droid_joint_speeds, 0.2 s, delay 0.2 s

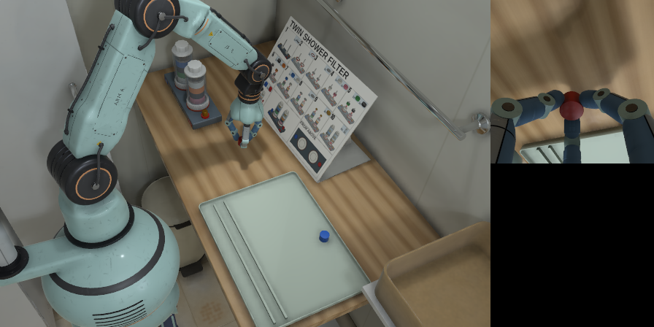R joints 70 30 108 11 47 57, 137 -424 928, -3 11 -99, -72 -69 -6, 20, tips 0 -18 146, 15 8 146, -16 9 146. Torso joints 278. Base. Camera -811 -107 1950, 63 -22 -75, -32 -95 1

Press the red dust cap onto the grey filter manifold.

[-0.18, -0.05, 0.02, 0.27, -0.01, 1.35, 0.96, 0.000, 0.000, 0.000, 0.000, 0.000, 0.000, 0.000, 0.000, 0.000, 0.000, 0.000, 0.000, 0.00]
